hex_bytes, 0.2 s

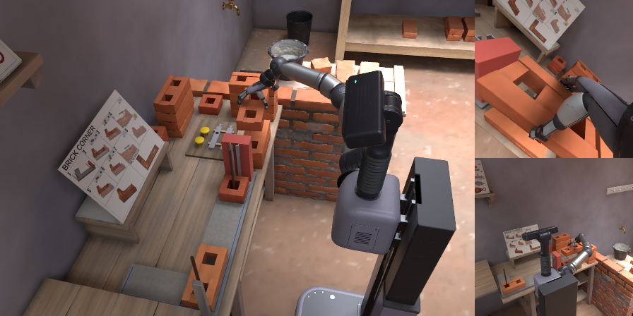R -6 1074 1312, -3 98 -21, -98 0 18, 81, tips 12 -11 102, 17 99 98, 3 98 99, -11 99 96. Base. Camera 1344, -5 72 69, 100 7 0

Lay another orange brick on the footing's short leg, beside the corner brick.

9D489C7028458156EB000800800800800800800800800800800800800800800800
